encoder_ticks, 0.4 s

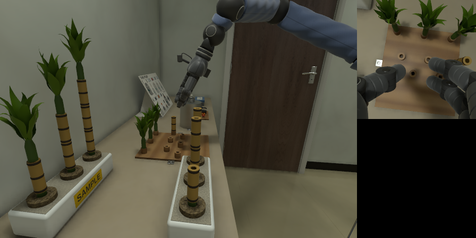R joints 125 30 -117 100 -65 6 -116, 898 -132 202, 42 4 -91, 10 -100 0, 31, tips 0 -27 176, 15 27 178, -15 26 178. Torso joints 464. Base. Camera 796 566 344, 15 -94 -29, -99 -16 1
3475,2386,712,3182,1313,2113,725,31,0,-27,176,15,27,178,-15,26,178,464,0,0,2048

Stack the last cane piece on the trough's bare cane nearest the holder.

3451,2441,668,3155,1344,2080,679,32,0,-28,176,15,27,178,-15,27,178,464,0,0,2048
